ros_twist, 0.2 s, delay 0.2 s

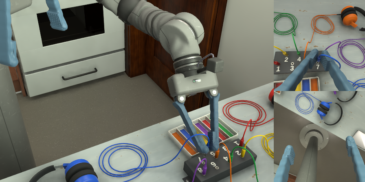R 400 -115 325, 0 0 -100, 12 -99 0, 124. L 693 31 85, 53 -47 -71, -67 -74 0, 6. Camera 803 -455 587, -40 69 -60, 86 51 1

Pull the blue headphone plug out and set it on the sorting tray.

right_twist: {linear: {x: 0.000, y: 0.000, z: 0.000}, angular: {x: 0.00, y: 0.00, z: 0.00}}
right_gripper: {position: 0.124}
left_twist: {linear: {x: -0.056, y: 0.064, z: -0.007}, angular: {x: 0.46, y: 0.44, z: -0.09}}
left_gripper: {position: 0.000}
